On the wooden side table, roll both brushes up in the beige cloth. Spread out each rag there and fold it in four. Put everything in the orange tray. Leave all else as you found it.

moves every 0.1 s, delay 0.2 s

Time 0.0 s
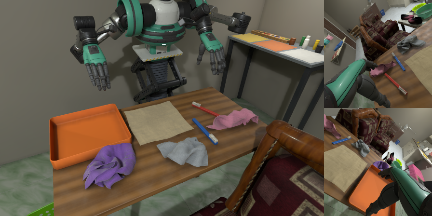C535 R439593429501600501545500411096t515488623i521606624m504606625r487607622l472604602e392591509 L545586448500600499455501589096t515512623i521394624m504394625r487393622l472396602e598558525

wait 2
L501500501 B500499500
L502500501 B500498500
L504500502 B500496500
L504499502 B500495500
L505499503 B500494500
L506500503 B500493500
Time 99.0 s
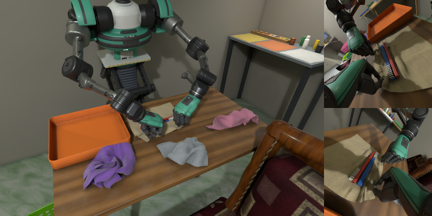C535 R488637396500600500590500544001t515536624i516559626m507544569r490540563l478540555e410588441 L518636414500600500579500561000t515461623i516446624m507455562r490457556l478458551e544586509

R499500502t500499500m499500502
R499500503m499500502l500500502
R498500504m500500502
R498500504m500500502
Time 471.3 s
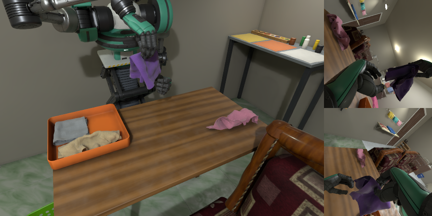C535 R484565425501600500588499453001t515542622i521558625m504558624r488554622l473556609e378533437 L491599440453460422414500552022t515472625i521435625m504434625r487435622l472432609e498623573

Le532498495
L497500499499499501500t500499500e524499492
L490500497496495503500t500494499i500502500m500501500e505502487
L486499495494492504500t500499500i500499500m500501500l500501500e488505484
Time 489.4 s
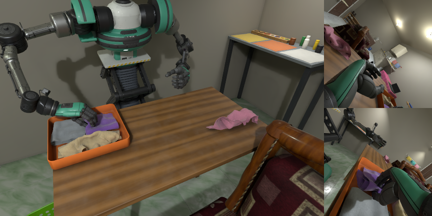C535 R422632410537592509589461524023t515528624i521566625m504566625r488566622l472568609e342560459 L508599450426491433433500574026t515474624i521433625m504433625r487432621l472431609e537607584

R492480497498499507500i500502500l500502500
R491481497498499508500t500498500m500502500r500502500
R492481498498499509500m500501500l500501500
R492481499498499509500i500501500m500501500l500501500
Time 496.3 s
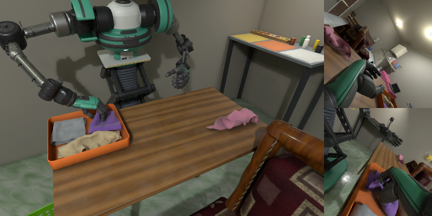C535 R428634422518598508590481538009t516538622i521560624m504565624r488562621l473564610e343559457 L508599450426491433433500574026t515474624i521433625m504433625r487432621l472431609e537607584

Rt500503499i500497499m500498500r500498500l500498500
R498501499m500498500
R499501500500500499500r500498500
R499500500l500499500
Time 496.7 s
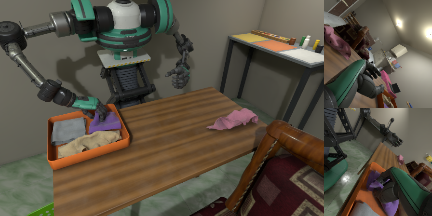C535 R428634421518598508590481539005t516541622i521558624m504563624r488560621l472562610e343559458 L508599450426491433433500574026t515474624i521433625m504433625r487432621l472431609e537607584

R499500500m500499500
R499500499500500499500t500502500
Ri500498500
R499500500500500499500l500499500
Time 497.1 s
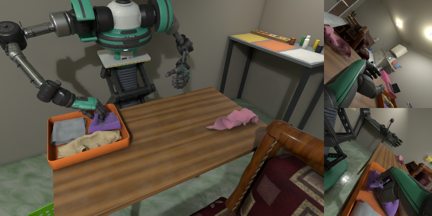C535 R427634421519598508590480539004t516541621i521558624m504562624r488558621l472560610e343559458 L508599450426491433433500574026t515474624i521433625m504433625r487432621l472431609e537607584

R499500500501500498500t500503499i500497500m500499500r500499500
R499500500501500497500m500498500l500498500
R499500499502500496500r500498500
R498500499502500495500t500504499i500497499
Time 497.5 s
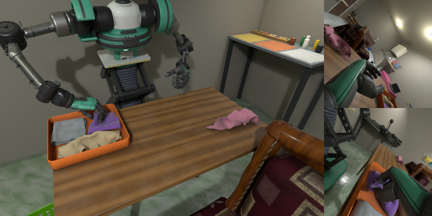C535 R427634421521597509589477538004t516541622i521558625m504561624r488558621l472560610e343559458 L508599450426491433433500574026t515474624i521433625m504433625r487432621l472431609e537607584

R497500499503500494500i500496499
R497500499504500492500m500499500
R496500498504500490500t500504499r500499500l500499500
R496501499505500489500t500505499m500499500
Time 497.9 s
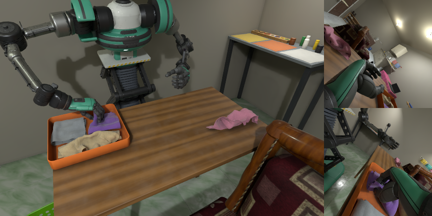C535 R427634421528595512588469537002t516541622i521558625m504560624r488556621l472558610e343560458 L508599450426491433433500574026t515474624i521433625m504433625r487432621l472431609e537607584

R496501499505500489500
R497501499504500490500i499495499m500499500r500498500l500499500
R498500499503500493500t500505498m500498499
Ri499494498l500499500
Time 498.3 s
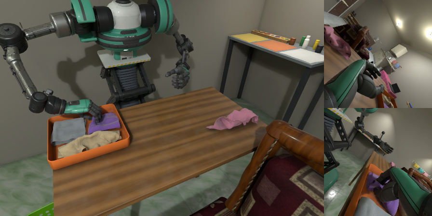C535 R426634420542589518582454535002t516542622i521558625m504559625r487556621l472557610e344562457 L508599450426491433433500574026t515474624i521433625m504433625r487432621l472431609e537607584

Rl501499500
Rm500499500r500499500
hold
hold
hold
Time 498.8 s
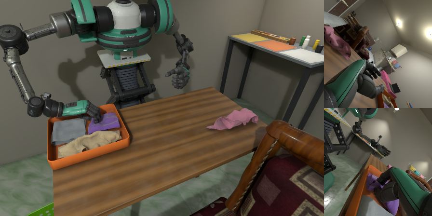C535 R425634420546586519580450534001t516542622i520558625m504558624r487554622l473556610e344562457 L508599450426491433433500574026t515474624i521433625m504433625r487432621l472431609e537607584

R499500500499500501500
Rt500503499i500496499r500501500l500501500
R500499500499500502500t500495501i500501500m500502501r500505500l499505500
R501499501499500502500t499491502i500504500m500504501r500508500l500506499
R501498500499500503500t499491502l500506500
R500499500499500503500t500491501i501506500m500505500r500507500l500507500
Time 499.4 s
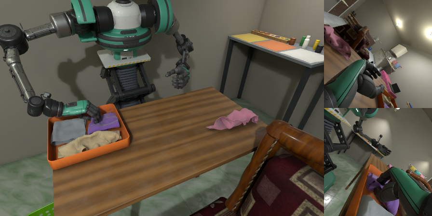C535 R425634420545588518581452534004t516540623i521558625m504559625r487557621l472559610e344562457 L508599450426491433433500574026t515474624i521433625m504433625r487432621l472431609e537607584

R500497500498500504500r500504500
R499493500498500505500i500502500
R499488499497500507500
R498483498496500509500
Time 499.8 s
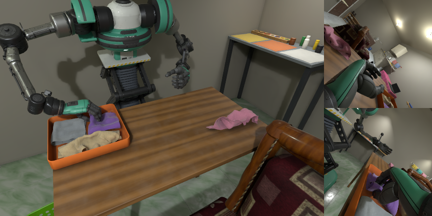C535 R425634420540590517583457535019t515530624i521564625m504564625r487565621l472566609e343561458 L508599450426491433433500574026t515474624i521433625m504433625r487432621l472431609e537607584

R499479499496500510500t500501500i500499500m500499500r500499500l500499500
R502477501495500512500t500505499r500495500l500495500
R505479502495500513500t500502500m500498500r500498500l500498500
R509482503494500514500t500502500m500499500r500496500l500496500
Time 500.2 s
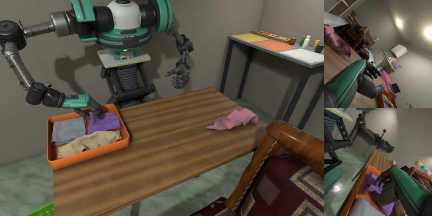C535 R424627420528595512588469537019t515530624i521564625m504564625r487564622l472566609e341557461 L508599450426491433433500574026t515474624i521433625m504433625r487432621l472431609e537607584

R511486504494500513500t500505499i500497500m500499500r500497500
R514493507495500511500t500499500i500501500r500499500l500499500
R515500508496500509500t500503500i500498500m500499500r500501500l500501500
R516505509497500507500t500498501m500498500r500502500
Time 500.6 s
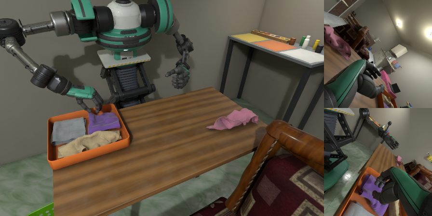C535 R427620421510599504591489539013t515534624i521562625m504563625r487559622l472562609e341556460 L508599450426491433433500574026t515474624i521433625m504433625r487432621l472431609e537607584

R515506508498500506500t500501500m500499500
R510505506t500499500m500499500
R504502503499500501500
R500500501
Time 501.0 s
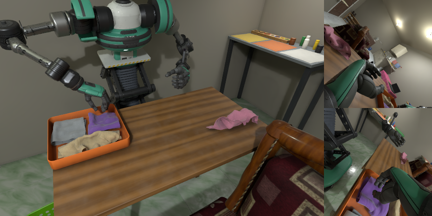C535 R433622424500600500592500539012t515534624i521561625m504561625r487561622l472563609e344557456 L508599450426491433433500574026t515474624i521433625m504433625r487432621l472431609e537607584

hold
hold
R499506501
R499513502500500501500
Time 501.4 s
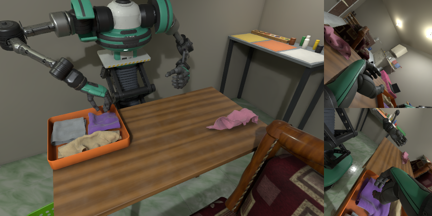C535 R433623424500600499592500539013t515533624i521561625m504561625r487561622l472563609e344557457 L508599450426491433433500574026t515474624i521433625m504433625r487432621l472431609e537607584

R498517503500499501500
R499517502
R499516502
R500514501
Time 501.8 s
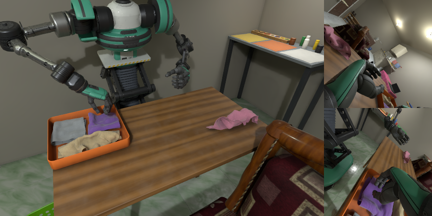C535 R433628425499600500592501540013t515533624i521561625m504561625r487561622l472563609e344558456 L508599450426491433433500574026t515474624i521433625m504433625r487432621l472431609e537607584

R500511501
R500508500
R499505501
hold
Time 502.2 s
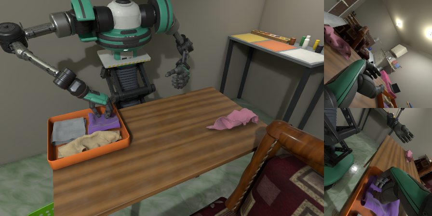C535 R433633425499600499592501540013t515533624i521561625m504561625r487561622l472563609e345560455 L508599450426491433433500574026t515474624i521433625m504433625r487432621l472431609e537607584

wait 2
R500500500
hold
R500501500
R500501500
R500501500
